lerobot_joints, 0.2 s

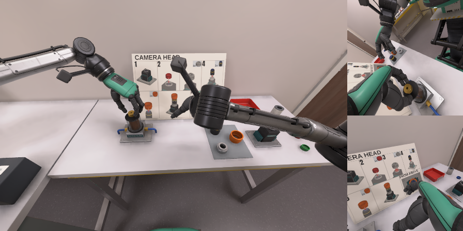R joints 77 40 -69 134 29 -102 134, 482 -48 156, 44 46 -77, 71 -70 -1, 84, tips 15 -3 125, 24 96 125, 6 96 125, -10 40 66, -22 39 60. L joints 105 49 -93 87 128 -78 -71, 504 150 129, 1 0 -100, 25 97 0, 31, tips 15 -24 124, 24 -69 125, 7 -70 125, -10 -40 66, -21 -39 59. Torso joints 224. Base. Head -2 34. Camera 153 -2 430, 73 -2 -68, -3 -100 0
{"right_j1.pos": 77.2, "right_j2.pos": 40.3, "right_j3.pos": -69.3, "right_j4.pos": 133.6, "right_j5.pos": 29.3, "right_j6.pos": -102.2, "right_j7.pos": 134.0, "right_grip.pos": 87, "right_thumb_x.pos": 15.0, "right_thumb_y.pos": -3.0, "right_thumb_z.pos": 124.6, "right_index_x.pos": 24.0, "right_index_y.pos": 96.0, "right_index_z.pos": 125.3, "right_middle_x.pos": 6.1, "right_middle_y.pos": 95.9, "right_middle_z.pos": 125.3, "right_ring_x.pos": -9.7, "right_ring_y.pos": 40.3, "right_ring_z.pos": 66.0, "right_little_x.pos": -21.7, "right_little_y.pos": 39.1, "right_little_z.pos": 59.5, "left_j1.pos": 104.5, "left_j2.pos": 49.2, "left_j3.pos": -92.9, "left_j4.pos": 86.6, "left_j5.pos": 128.3, "left_j6.pos": -77.7, "left_j7.pos": -70.8, "left_grip.pos": 32, "left_thumb_x.pos": 14.8, "left_thumb_y.pos": -23.5, "left_thumb_z.pos": 124.0, "left_index_x.pos": 23.8, "left_index_y.pos": -69.3, "left_index_z.pos": 124.8, "left_middle_x.pos": 6.6, "left_middle_y.pos": -70.0, "left_middle_z.pos": 125.4, "left_ring_x.pos": -9.8, "left_ring_y.pos": -40.4, "left_ring_z.pos": 65.6, "left_little_x.pos": -21.4, "left_little_y.pos": -39.4, "left_little_z.pos": 59.1, "t1.pos": 224.3, "forward.pos": 0.0, "left.pos": 0.0, "turn_left.pos": 0.0, "pan.pos": -1.5, "tilt.pos": 34.4}

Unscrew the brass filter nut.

{"right_j1.pos": 77.3, "right_j2.pos": 40.4, "right_j3.pos": -69.1, "right_j4.pos": 133.7, "right_j5.pos": 29.6, "right_j6.pos": -102.3, "right_j7.pos": 133.9, "right_grip.pos": 87, "right_thumb_x.pos": 15.2, "right_thumb_y.pos": -2.4, "right_thumb_z.pos": 124.5, "right_index_x.pos": 23.9, "right_index_y.pos": 95.9, "right_index_z.pos": 125.3, "right_middle_x.pos": 6.0, "right_middle_y.pos": 96.1, "right_middle_z.pos": 125.3, "right_ring_x.pos": -9.7, "right_ring_y.pos": 40.3, "right_ring_z.pos": 66.3, "right_little_x.pos": -21.4, "right_little_y.pos": 39.1, "right_little_z.pos": 58.9, "left_j1.pos": 104.0, "left_j2.pos": 38.1, "left_j3.pos": -93.0, "left_j4.pos": 73.0, "left_j5.pos": 131.0, "left_j6.pos": -96.2, "left_j7.pos": -95.8, "left_grip.pos": 32, "left_thumb_x.pos": 14.9, "left_thumb_y.pos": -23.3, "left_thumb_z.pos": 124.0, "left_index_x.pos": 23.8, "left_index_y.pos": -69.3, "left_index_z.pos": 124.8, "left_middle_x.pos": 6.6, "left_middle_y.pos": -70.0, "left_middle_z.pos": 125.4, "left_ring_x.pos": -9.9, "left_ring_y.pos": -40.3, "left_ring_z.pos": 65.4, "left_little_x.pos": -21.3, "left_little_y.pos": -39.6, "left_little_z.pos": 59.2, "t1.pos": 223.1, "forward.pos": 0.0, "left.pos": 0.0, "turn_left.pos": 0.0, "pan.pos": -1.6, "tilt.pos": 34.4}
